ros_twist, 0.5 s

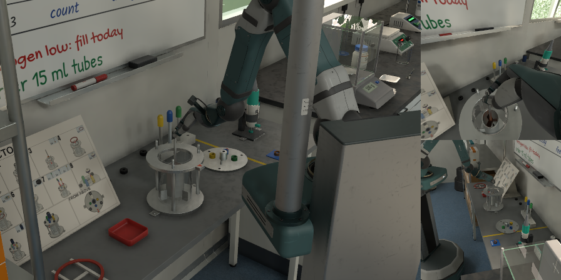R 531 253 237, 22 66 -71, 95 -32 0, 0, tips 15 37 124, 16 54 126, 6 45 64. Base. Camera -896 620 956, 85 -28 -45, -30 -95 2

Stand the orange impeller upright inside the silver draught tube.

twist: {linear: {x: 0.000, y: 0.001, z: -0.026}, angular: {x: -0.04, y: -0.02, z: 0.02}}
gripper: {position: 0.000}
thumb: {thumb_x: 0.000, thumb_y: 0.000, thumb_z: 0.000}
index: {index_x: 0.000, index_y: 0.000, index_z: 0.000}
middle: {middle_x: 0.000, middle_y: 0.000, middle_z: 0.000}
cmd_vel: {linear: {x: 0.000, y: 0.000}, angular: {z: 0.000}}
